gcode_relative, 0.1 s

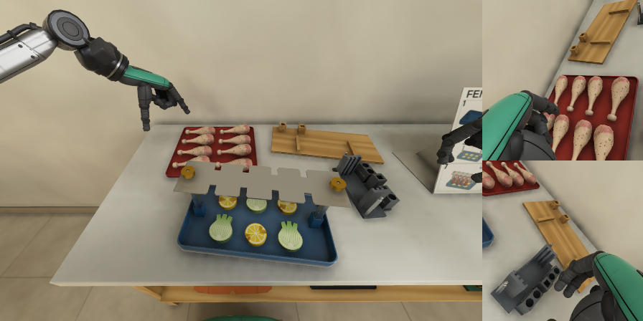R 387 -416 210, -1 0 -100, 94 33 -1, 35, tips 15 22 124, 23 72 125, 6 71 125, -10 40 66, -21 39 60. L 571 196 205, -7 -8 -99, -71 70 -1, 72, tips 15 12 123, 15 -106 124, 6 -43 74, -10 -41 66, -21 -39 60. Base. Head 0 34. Camera 161 0 442, 72 0 -69, 0 -100 0

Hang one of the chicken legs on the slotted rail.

T1 G91 G1 X0.0 Y0.0 Z0.0 A0.0 B0.0 C0.0 S34.7
T2 G91 G1 X0.0 Y0.0 Z0.0 A0.0 B0.0 C0.0 S71.6
M100 (base) 12.4 4.1 -0.1
